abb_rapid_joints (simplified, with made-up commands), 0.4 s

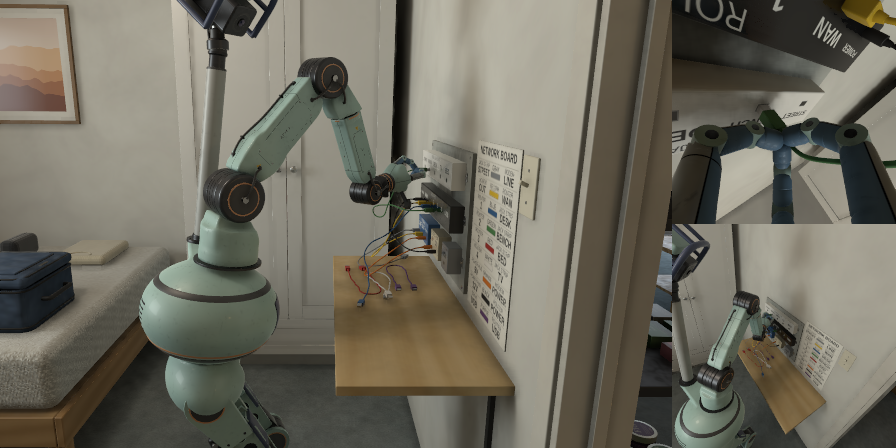R joints -17 29 123 -12 -79 -86, 582 242 1148, 86 48 18, -49 87 2, 0, tips 0 -9 131, 9 1 133, -6 1 134. Torso joints 285. Base. Camera -144 -1226 1344, 29 93 -23, 96 -30 1
MoveAbsJ [-17.4,28.9,123.5,-12.0,-79.5,-86.4], v10, fine, tool0;
g_MoveTo 0.3;
Set_thumb [0.0,-9.3,130.9];
Set_index [9.0,1.4,133.3];
Set_middle [-5.9,1.3,133.9];
Set_torso [285.2];
Set_base [0.0,0.0,0.0];

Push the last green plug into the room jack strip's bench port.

MoveAbsJ [-16.5,29.7,121.5,-12.9,-78.4,-85.7], v20, fine, tool0;
g_MoveTo 4.6;
Set_thumb [0.0,1.4,122.8];
Set_index [-10.4,-5.3,116.8];
Set_middle [14.9,-8.2,115.4];
Set_base [-0.1,0.0,0.0];
